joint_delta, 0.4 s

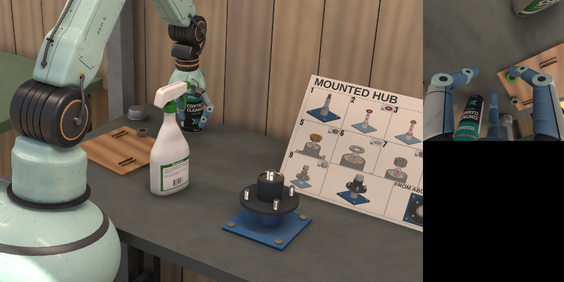R joints -2 26 106 -1 41 -110, 468 18 103, -1 -1 -100, -39 92 0, 61, tips 0 -39 147, 34 19 147, -33 20 147. Torso joints 279. Base. Camera -923 -937 856, 76 48 -43, 54 -84 2

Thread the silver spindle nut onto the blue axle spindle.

R387542451481508598501t500500500i500500500m500500500
